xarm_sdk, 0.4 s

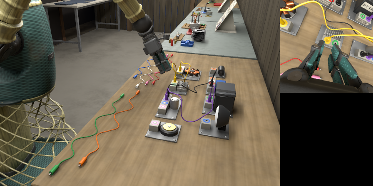R 769 -36 94, 49 -15 -86, -15 -98 9, 22. Base. Camera 755 -1140 501, -8 89 -44, 100 10 0
arm.set_servo_cartesian([769.2, -35.5, 94.4, 174.2, -30.1, -5.7])
arm.set_gripper_position(165)
base.move(0.0, 0.0, 0.0)

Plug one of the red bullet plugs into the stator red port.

arm.set_servo_cartesian([753.3, -28.8, 125.4, 162.5, -8.9, 15.7])
arm.set_gripper_position(225)
base.move(-0.1, 0.0, 0.0)
